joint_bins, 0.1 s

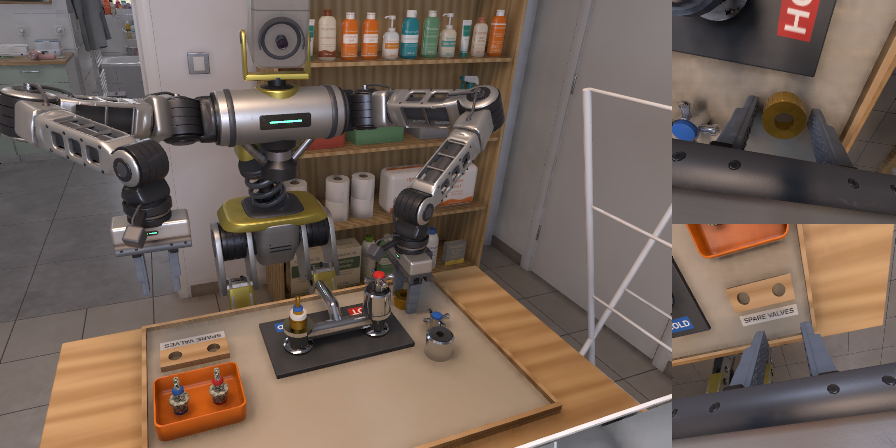R joints 117 61 -117 105 -78 83 -138, 427 -301 995, 0 0 -100, -1 -100 0, 36. L joints 103 35 -125 104 -86 60 151, 427 160 862, 0 0 -100, -100 6 0, 55. Torso joints 414. Base. Camera 1138 -274 1437, -84 33 -44, 35 94 2

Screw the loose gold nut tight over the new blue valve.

128 128 128 128 128 128 128 83 128 128 128 128 128 128 128 34 128 128 128 128
